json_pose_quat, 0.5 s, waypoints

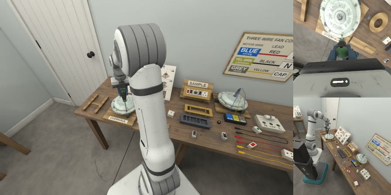R 536 -95 223, 1 0 -100, -31 -95 0, 31. Base. Head -35 43. Camera -9 103 706, 60 -42 -68, -57 -82 0
{"arm": {"position": [0.536, -0.095, 0.223], "rotation": [0.002, 0.988, -0.157, 0.003], "gripper": 0.031}, "base": [0.000, 0.000, 0.000], "head": [-0.607, 0.744]}

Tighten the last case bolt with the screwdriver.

{"arm": {"position": [0.535, -0.096, 0.218], "rotation": [-0.003, 0.720, -0.694, 0.003], "gripper": 0.022}}
